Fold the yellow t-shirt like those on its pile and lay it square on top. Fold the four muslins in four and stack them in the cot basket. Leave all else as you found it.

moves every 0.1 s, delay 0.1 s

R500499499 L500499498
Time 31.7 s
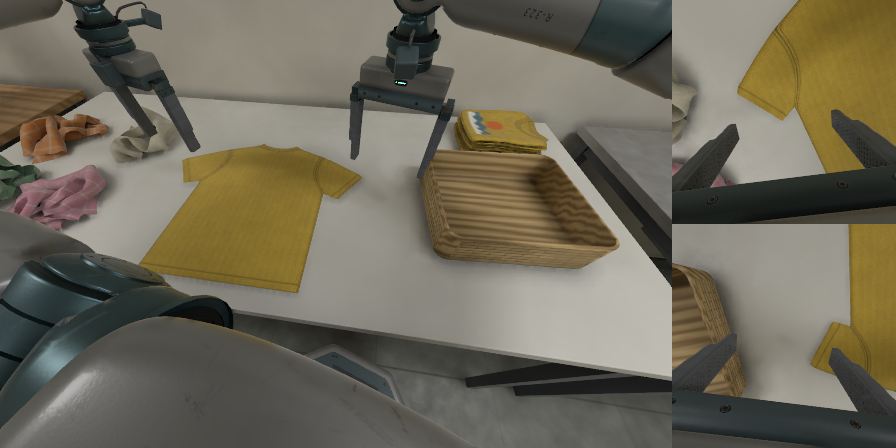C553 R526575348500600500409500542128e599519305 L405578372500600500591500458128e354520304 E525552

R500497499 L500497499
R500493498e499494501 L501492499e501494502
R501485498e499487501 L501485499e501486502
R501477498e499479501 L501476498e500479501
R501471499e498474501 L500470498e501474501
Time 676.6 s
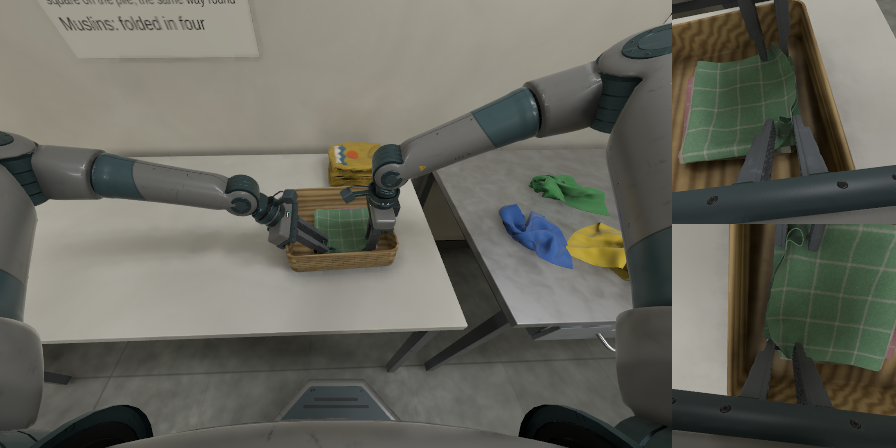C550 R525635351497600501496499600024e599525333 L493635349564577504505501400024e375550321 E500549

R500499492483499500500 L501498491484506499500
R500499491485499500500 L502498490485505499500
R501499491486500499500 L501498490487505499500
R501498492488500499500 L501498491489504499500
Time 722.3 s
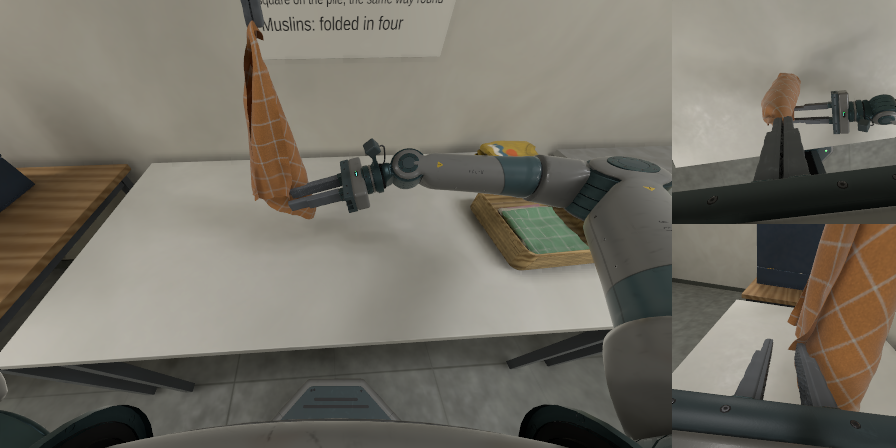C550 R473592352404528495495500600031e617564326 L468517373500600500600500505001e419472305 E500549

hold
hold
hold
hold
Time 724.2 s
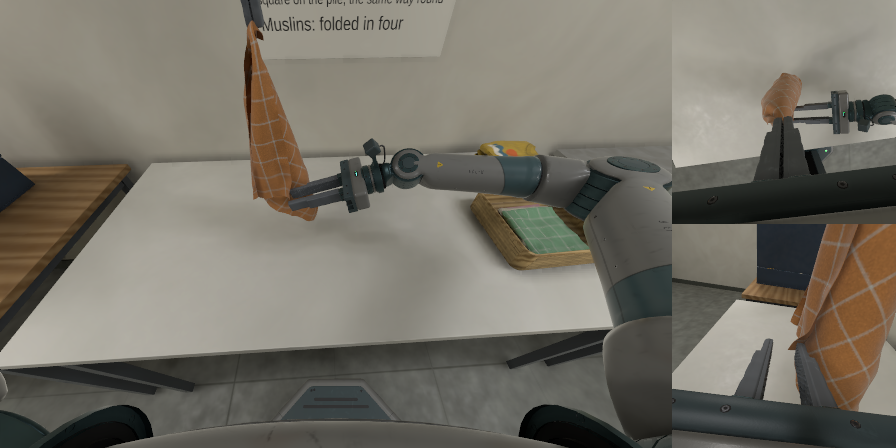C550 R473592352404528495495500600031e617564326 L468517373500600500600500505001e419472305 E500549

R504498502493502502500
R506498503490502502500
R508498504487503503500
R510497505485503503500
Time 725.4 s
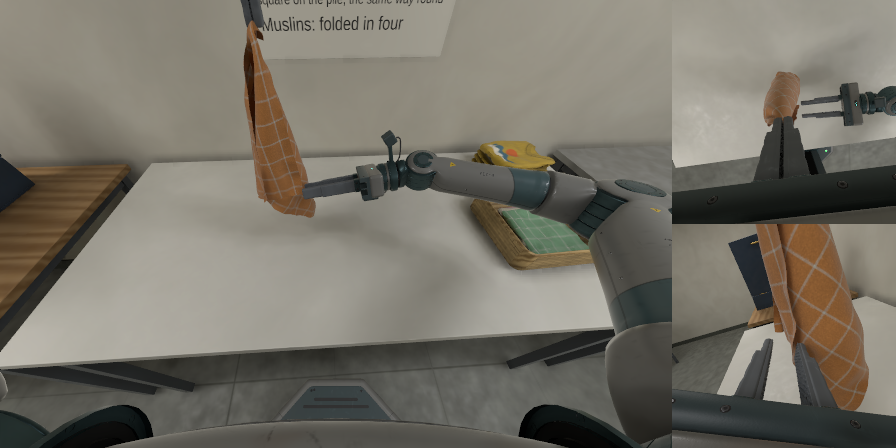C550 R481590356402517494502541591031e623572321 L468517373500600500600500505001e419472305 E500549

hold
hold
R499499499
hold
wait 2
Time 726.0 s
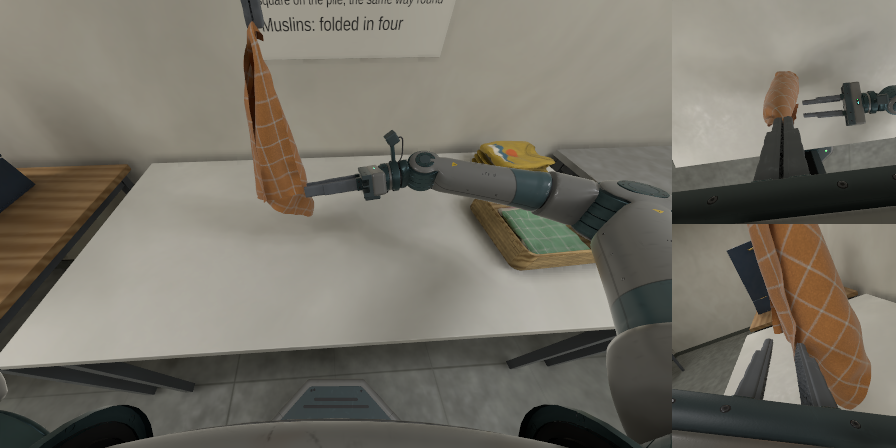C550 R482589357401516494502546589031e623572320 L468518373500600500600500505001e419472305 E500549

R499500499503500500500
R499501500506499500500
R498503500512498501500
R497505501516498501500
R495505500514498501500
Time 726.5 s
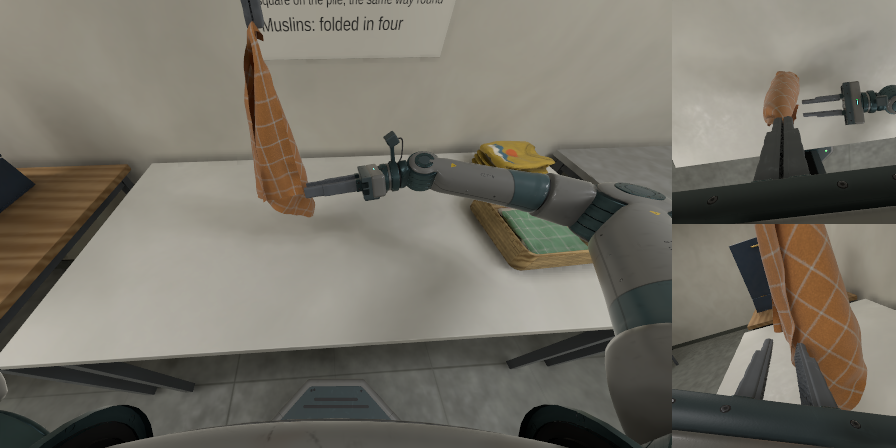C550 R482590357401516494501541591031e623573320 L468518373500600500600500505001e419472305 E500549

R493503500
R491502499
R489501499501500500500
R489500498
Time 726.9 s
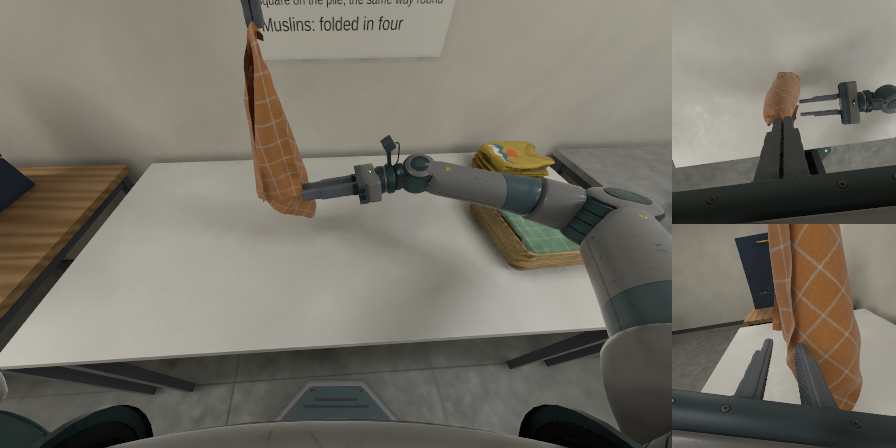C550 R480591357401516494499529596031e621576321 L468518373500600500600500505001e419472305 E500549

R490500498
R491500497
R491500497
R491499497
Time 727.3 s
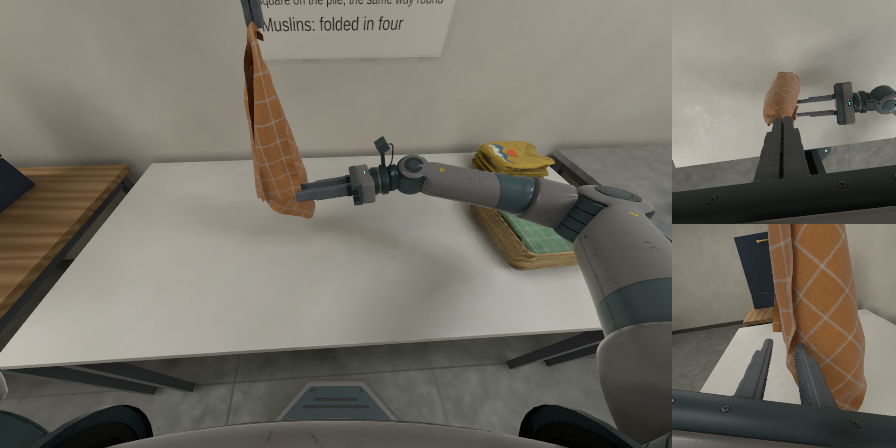C550 R476592357401516495499529596031e619576322 L468518373500600500600500505001e419472305 E500549

R492499497
hold
R497500498
hold
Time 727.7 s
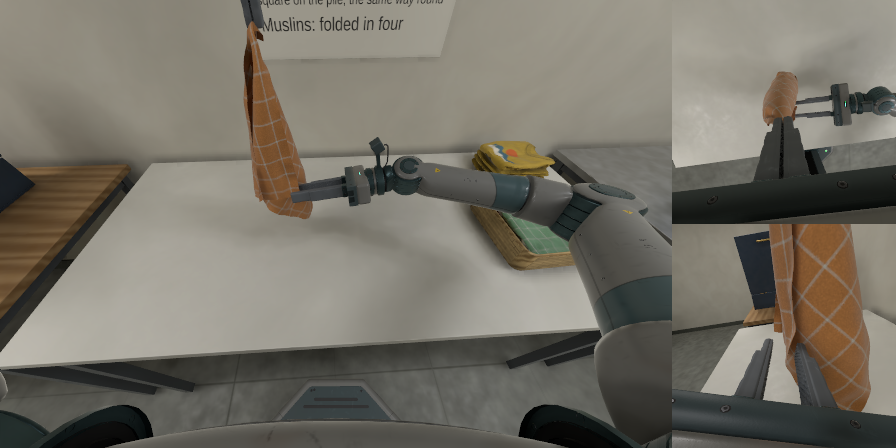C550 R474592356401516495499529596031e617576323 L468518373500600500600500505001e419472305 E500549

R499499499
hold
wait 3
R498499498
R497499498
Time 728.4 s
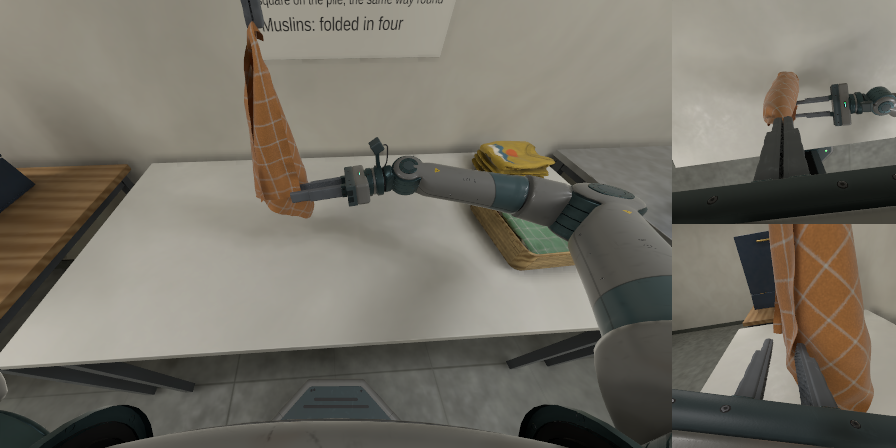C550 R474592356401516495499529596031e617576324 L468518373500600500600500505001e419472305 E500549

R496499497
R496499497500500500492
R497500498
R499500500500500500492
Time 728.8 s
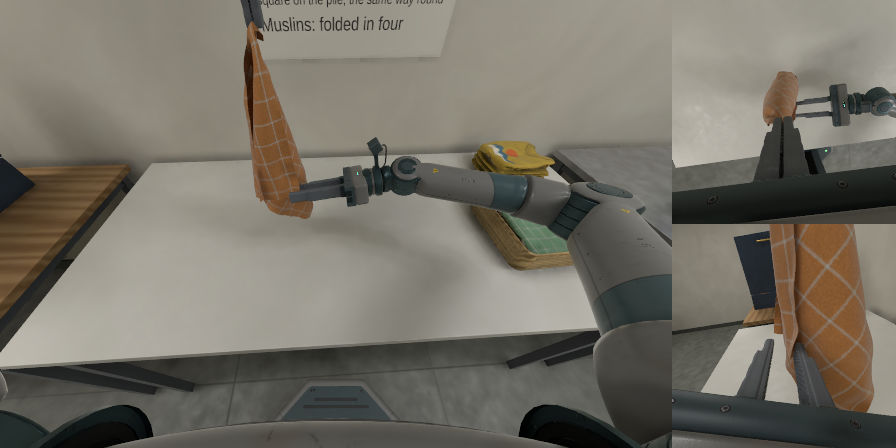C550 R473592356401516495499529596023e616576324 L468518373500600500600500505001e419472305 E500549

R500501502
R500500502501500500494
R499500502
R499500502500500500495
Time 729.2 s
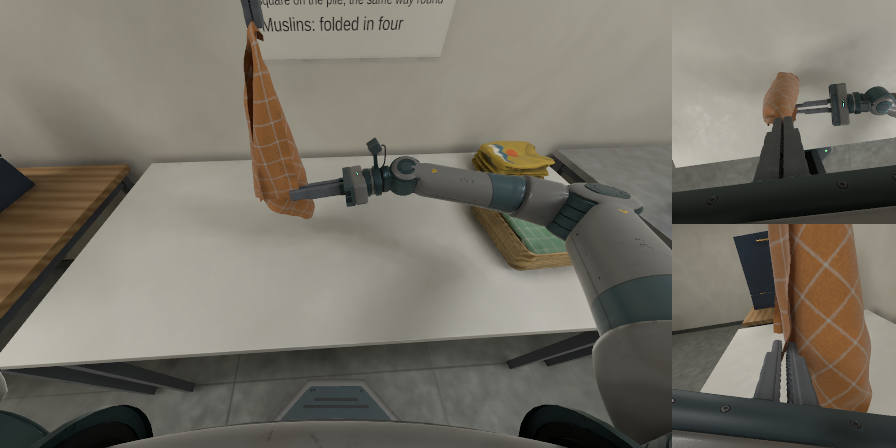C550 R473592357401515495499529596008e616577324 L468518373500600500600500505001e419472305 E500549

R499500502
hold
R500499501
R501499500501500499500
